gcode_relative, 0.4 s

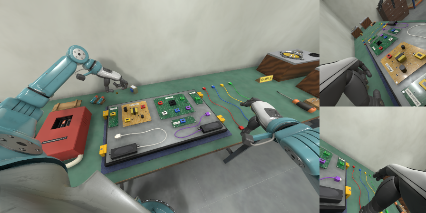R 560 -121 149, 42 9 -90, 88 19 43, 96, tips 15 -12 123, 21 106 124, 4 106 125. L 483 462 111, -1 -2 -100, -75 66 -1, 24, tips 17 -20 107, 16 -75 108, 6 -43 74. Base. Head 29 46. Camera 183 39 479, 61 33 -72, 48 -88 0

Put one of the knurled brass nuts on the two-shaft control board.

T2 G91 G1 X39.8 Y66.5 Z-28.1 A0.6 B-0.3 C15.1 S16.8
T2 M100 (index) 1.0 3.4 0.2
